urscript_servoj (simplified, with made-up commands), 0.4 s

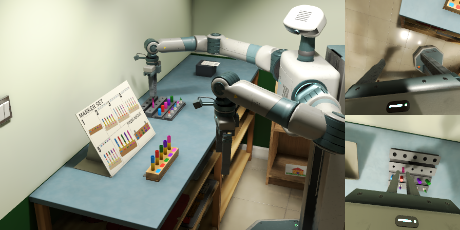R joints 89 56 -87 70 -91 92 -143, 672 -523 914, -1 1 -100, -39 -92 -1, 22. L joints 143 74 -123 117 110 -100 41, 445 452 1082, 0 0 -100, 0 -100 0, 128. Torso joints 654. Base. Camera 655 1699 1836, -3 -90 -43, -100 4 0
right: servoj([1.5479, 0.9791, -1.5153, 1.2304, -1.5855, 1.6013, -2.4894])
right: rq_move(210)
left: servoj([2.4918, 1.2930, -2.1540, 2.0438, 1.9162, -1.7421, 0.7100])
left: rq_move(0)
set_torso([0.654])
set_base([0.000, 0.000, 0.0000])

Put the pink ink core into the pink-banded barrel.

right: servoj([1.5365, 0.9815, -1.5181, 1.2277, -1.5953, 1.5861, -2.4943])
